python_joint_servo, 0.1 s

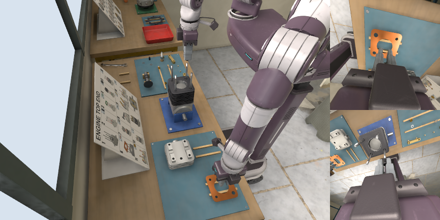R joints -28 29 -5 127 -1 29 36, 357 -34 301, 0 -1 -100, -14 -99 1, 11. L joints 38 52 34 88 -2 6 54, 335 405 60, 0 0 -100, 100 0 0, 14. Torso joints 822. Base. Camera 587 657 787, -12 -65 -75, -98 21 -2
right.servo_j([-0.481, 0.510, -0.088, 2.223, -0.011, 0.497, 0.626])
right.gripper.move(0.011)
left.servo_j([0.663, 0.908, 0.598, 1.536, -0.038, 0.097, 0.947])
left.gripper.move(0.014)
torso.move(0.822)
base.move(0.000, 0.000, 0.000)

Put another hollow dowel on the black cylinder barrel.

right.servo_j([-0.481, 0.522, -0.076, 2.227, -0.003, 0.469, 0.618])
right.gripper.move(0.009)
left.servo_j([0.664, 0.908, 0.599, 1.537, -0.035, 0.096, 0.943])
